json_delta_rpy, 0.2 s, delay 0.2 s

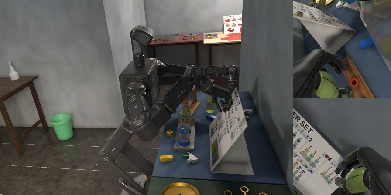R 449 -289 1112, 10 3 -99, 97 21 11, 4, tips 15 37 125, 24 56 125, 6 56 125, -10 40 66, -21 40 60. L 538 234 878, 1 0 -100, 20 98 0, 36, tips 15 -22 124, 24 -73 125, 6 -72 125, -10 -40 66, -21 -39 60. Base. Camera 358 -1289 1642, -22 89 -41, 98 19 -11

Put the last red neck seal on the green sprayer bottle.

{"left": {"position": {"x": 0.3, "y": 0.3, "z": -21.0}, "rotation": {"roll": 0.1, "pitch": -0.6, "yaw": 0.0}, "grip": 0.38}}
